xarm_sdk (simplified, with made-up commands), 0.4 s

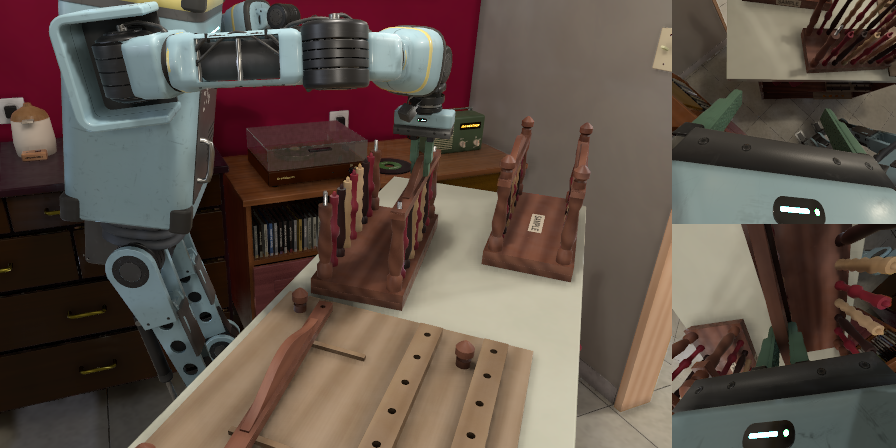R 514 -119 213, 0 1 -100, -92 39 0, 13. L 337 351 296, 49 -42 -76, -64 -77 0, 110. Base. Camera 265 -1178 585, 7 90 -42, 100 -7 2
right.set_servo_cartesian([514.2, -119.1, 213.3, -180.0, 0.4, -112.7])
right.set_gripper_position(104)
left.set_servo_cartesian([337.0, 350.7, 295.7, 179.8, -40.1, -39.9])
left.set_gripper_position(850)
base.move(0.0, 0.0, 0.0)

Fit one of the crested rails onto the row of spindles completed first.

right.set_servo_cartesian([514.2, -119.1, 211.3, -180.5, 0.3, -112.8])
right.set_gripper_position(251)
left.set_servo_cartesian([339.0, 350.5, 296.5, 179.8, -40.1, -39.9])
